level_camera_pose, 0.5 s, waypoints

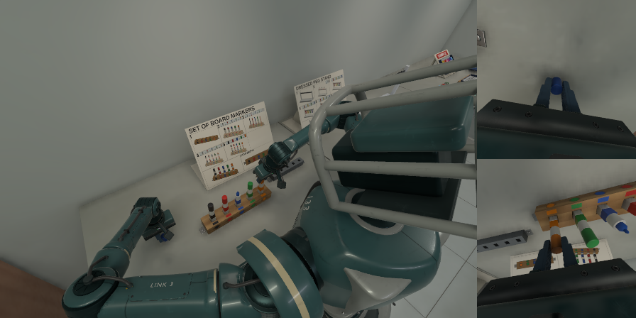R 97 681 565, -18 95 26, -83 0 -56, 20. L -286 790 368, 0 100 0, -83 0 -56, 20. Base. Camera 811, 0 71 71, 100 0 0
R524670391482595526417500444020 L429698342500600500417500444020 B500500500

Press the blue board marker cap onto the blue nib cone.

R524670392482595525417500444042 L433686344500600500417500444014
